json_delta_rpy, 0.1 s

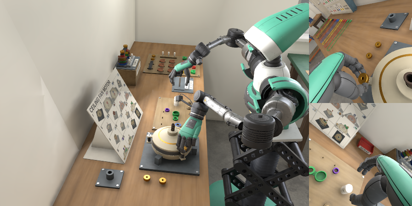R 448 -215 150, 0 1 -100, 100 1 0, 56, tips 15 11 124, 24 82 125, 7 82 126, -10 40 66, -21 39 60. L 410 275 104, 1 0 -100, -44 -90 0, 19, tips 16 -30 124, 24 -64 126, 6 -63 125, -10 -43 56, -22 -41 51. Base. Camera 456 1283 926, 7 -85 -52, -99 -10 3

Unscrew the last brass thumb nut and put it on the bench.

{"left": {"position": {"x": -0.1, "y": -0.5, "z": 0.1}, "rotation": {"roll": 0.1, "pitch": 0.0, "yaw": 12.3}, "grip": 0.04}}
